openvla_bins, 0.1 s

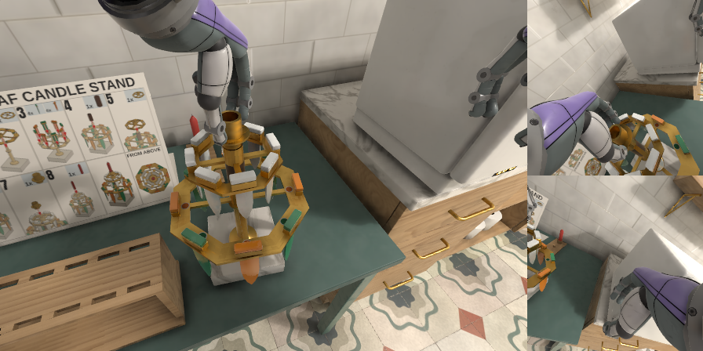R 269 -63 264, 0 70 71, -10 -71 70, 41, tips 15 19 124, 23 75 125, 7 75 126, -10 40 66. L -43 -67 291, 0 70 71, -27 69 -68, 40, tips 15 -19 124, 24 -74 125, 6 -74 126, -10 -40 66. Base. Camera 1217, 0 -70 -71

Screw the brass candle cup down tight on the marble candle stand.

128 128 128 128 128 128 109 128 128 128 128 128 128 128 128 128 128 128 128 128 128 128 128 103 103 106 128 128 128 128 128 128 128 128 128 128 128 128 128 128 128
